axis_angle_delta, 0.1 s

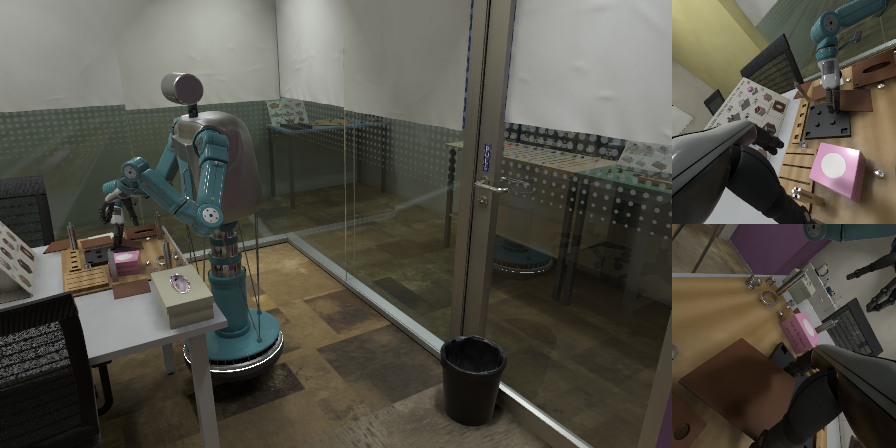R 429 -46 801, 23 1 -97, 2 100 1, 95, tips 15 -8 124, 21 102 125, 4 102 125. L 418 252 972, 0 0 -100, -71 70 0, 96, tips 15 12 123, 21 -106 124, 4 -106 125. Base. Camera 530 2005 1517, -45 -82 -34, -87 49 -2

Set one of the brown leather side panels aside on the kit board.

right position: 0.0 0.0 0.8; gripper: 8.0; thumb: 0.1 1.2 0.2; index: 0.0 -0.8 0.2; middle: 0.0 -0.3 0.0
left position: 0.0 0.0 0.0; index: 0.0 0.0 0.0
